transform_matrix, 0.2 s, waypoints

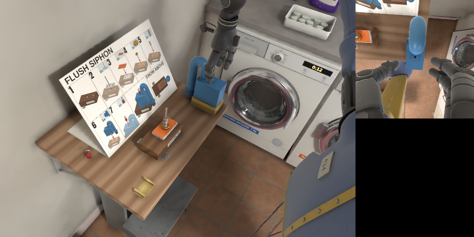R 473 -422 182, -1 0 -100, -25 -97 0, 75, tips 0 -50 177, 15 48 178, -15 48 178. Camera 407 398 828, 14 -64 -75, -95 -31 8
matrix: 0.967 -0.254 -0.009 0.473 -0.254 -0.967 0.000 -0.422 -0.009 0.002 -1.000 0.182; gripper: 0.075; thumb: 0.000 -0.050 0.177; index: 0.015 0.048 0.178; middle: -0.015 0.048 0.178

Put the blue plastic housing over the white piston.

matrix: 0.967 -0.255 -0.005 0.473 -0.255 -0.967 0.001 -0.424 -0.005 0.001 -1.000 0.144; gripper: 0.076; index: 0.015 0.049 0.178
